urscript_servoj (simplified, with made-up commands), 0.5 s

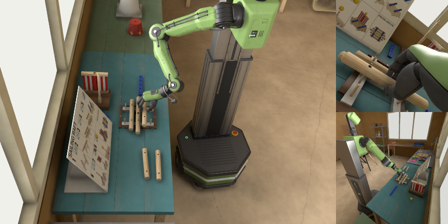R joints -41 56 110 -91 129, 198 -548 67, -2 -26 -97, -14 -95 26, 19, tips 16 30 124, 24 63 125, 6 64 125, -10 43 56. Torso joints 800. Base. Camera 1537 -795 1482, -67 19 -72, 18 98 8
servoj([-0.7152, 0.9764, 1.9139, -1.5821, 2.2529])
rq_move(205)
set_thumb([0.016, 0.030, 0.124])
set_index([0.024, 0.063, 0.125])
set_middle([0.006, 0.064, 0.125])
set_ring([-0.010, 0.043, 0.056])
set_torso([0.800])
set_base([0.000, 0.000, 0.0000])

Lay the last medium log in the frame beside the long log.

servoj([-0.7178, 0.9815, 1.9215, -1.5927, 2.2551])
rq_move(245)
set_thumb([0.016, 0.042, 0.121])
set_index([0.023, 0.058, 0.123])
set_middle([0.006, 0.057, 0.122])
set_torso([0.766])
set_base([0.000, 0.000, 0.0005])
